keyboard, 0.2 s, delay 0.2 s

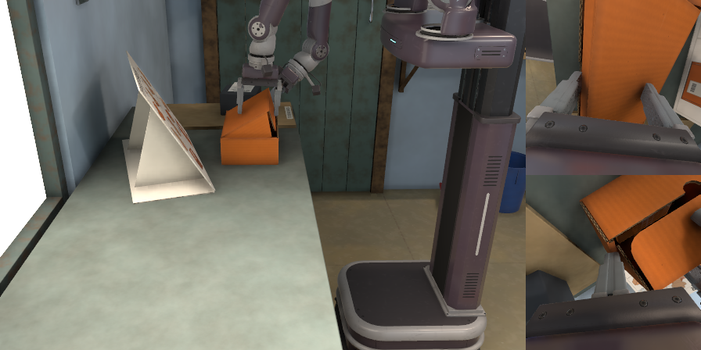R 3 482 1534, -68 67 -30, 0 -41 -91, 0. L -17 460 1417, -7 100 0, -100 -7 0, 89. Base. Camera 574, 0 42 91, 100 1 0

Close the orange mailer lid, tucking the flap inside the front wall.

L> x1
